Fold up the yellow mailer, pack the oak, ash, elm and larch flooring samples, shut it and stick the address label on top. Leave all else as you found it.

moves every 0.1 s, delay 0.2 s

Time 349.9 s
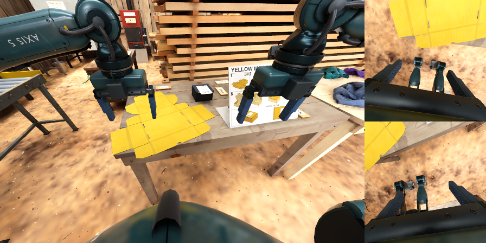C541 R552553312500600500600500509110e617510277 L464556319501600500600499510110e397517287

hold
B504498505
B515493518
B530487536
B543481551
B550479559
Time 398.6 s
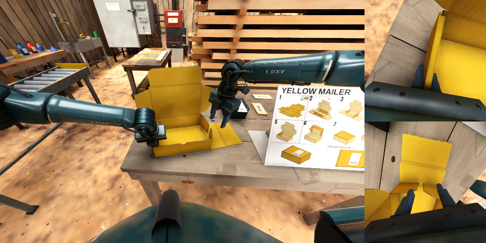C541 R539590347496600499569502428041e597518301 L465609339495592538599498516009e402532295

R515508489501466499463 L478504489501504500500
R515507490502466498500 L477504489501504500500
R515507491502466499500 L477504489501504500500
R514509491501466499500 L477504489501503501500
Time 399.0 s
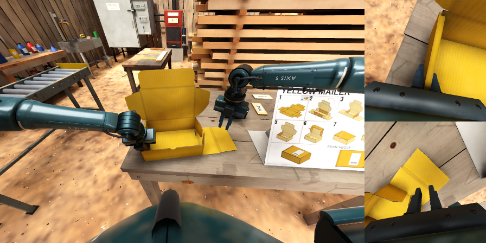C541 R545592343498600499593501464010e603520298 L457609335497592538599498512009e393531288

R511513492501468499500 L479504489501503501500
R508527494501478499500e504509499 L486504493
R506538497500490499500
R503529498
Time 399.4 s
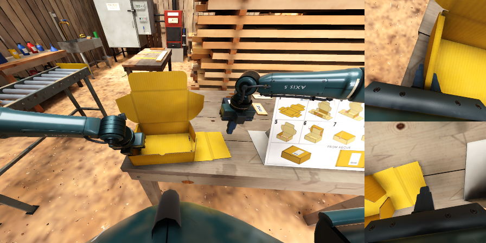C541 R550599340500600500600500506000e608524295 L449609331498592538600499508009e386531281

R501511500500500500500
hold
hold
hold
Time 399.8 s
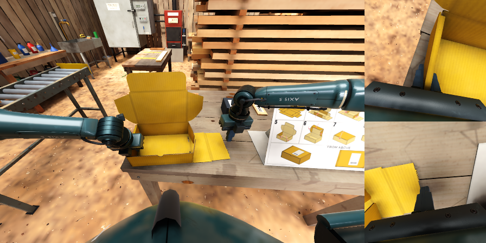C541 R551606339500600500600500509000e607527296 L449609330498592538600499508009e386531281

hold
R499500499
R499499499
hold
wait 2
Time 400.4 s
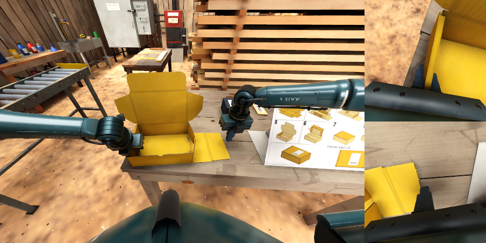C541 R551606339500600500600500509000e608527296 L449609330498592538600499508009e386531281

R501511498
R502520496500501500500
R501520496
R499513499
R497507500
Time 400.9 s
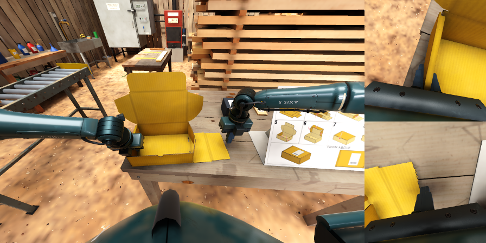C541 R551611338500600500600500508000e608529296 L449609330498592538600499508009e386531281

R496503500
R493502500
R490501499
R492499499
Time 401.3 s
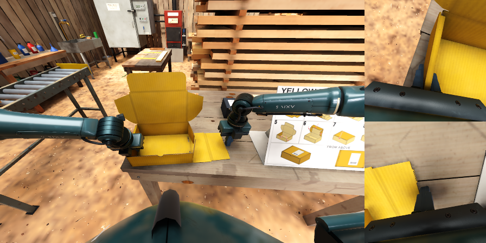C541 R550613338501600500600499508000e607530297 L449609330498592538600499508009e386531281

R495497499
R496493500500500500500
R495489500500500499500
R494485500500500498500
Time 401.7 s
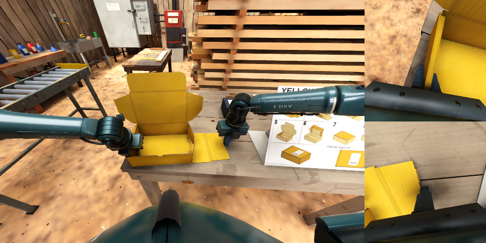C541 R549612338501600500600499507000e606529298 L449609330497592538600500508009e386531281

R492483499500500497500
R489481499500500495500e488484506
R486481499500499494500
R483481499501499494500
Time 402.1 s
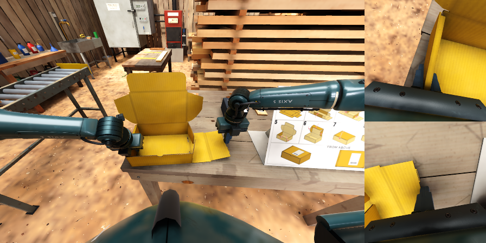C541 R548606338506600500600494507000e603525299 L448609330497592538600500508009e385531281

R481483498501500494500
R480486498500500496500
R484491498
R503499500499500505500
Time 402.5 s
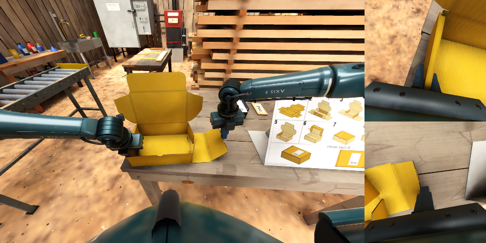C541 R542598337516599502598483507000e595519303 L448609330497592538600499508009e386531281

R523508501499500511500
R530521502499500515500
R524532503499500515500
R512534502499500512500
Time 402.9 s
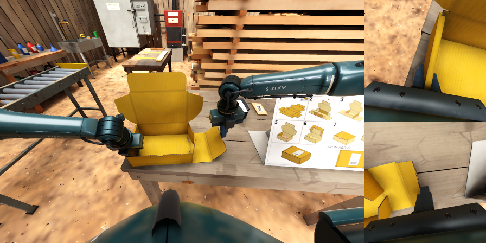C541 R548600338504600501600496507000e605524297 L449609330497592538600500508009e386531281

R502528501499500510500
R498515500500500506500
hold
hold
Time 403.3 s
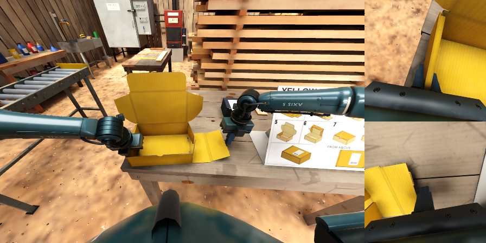C541 R550612338490599499599510507000e611532294 L449609330497592538600499508009e386531281

hold
R493497499500500501500e496495503
R486494498500500502500
R486490498499500505500
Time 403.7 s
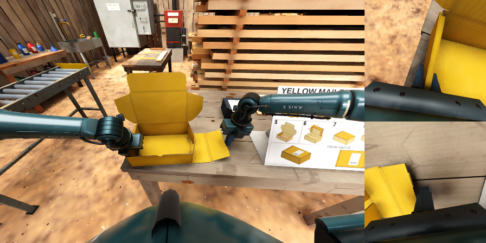C541 R550612338489599499599511507000e611531294 L449609330498592538600499508009e386531281

R488487498499500508500
R485486498499500512500
R482485498499500514500
R478486498499500515500
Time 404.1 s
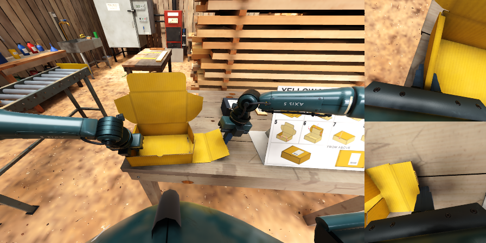C541 R545607337481598499598519507000e612530292 L448609330497592538600500508009e385531281

R476488498499500514500
R476491498499500515500
R479495499499500514500
R483499500499500510500
